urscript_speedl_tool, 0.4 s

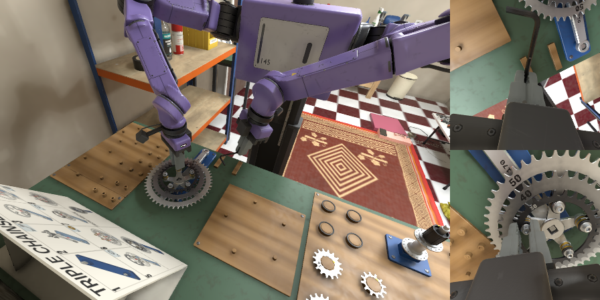R -113 477 474, 0 100 1, 62 0 -79, 15. L 85 416 487, -21 97 7, -49 -17 86, 5. Base. Camera 546, 5 65 75, 100 -8 0

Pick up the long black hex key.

speedl(in_tool([0.000, 0.001, 0.000, 0.01, -0.01, -2.24]), a=5) # right
rq_move(213) # right
speedl(in_tool([0.110, -0.071, -0.090, -0.10, 0.28, -1.23]), a=5) # left
rq_move(255) # left
set_base([0.000, 0.000, 0.000])
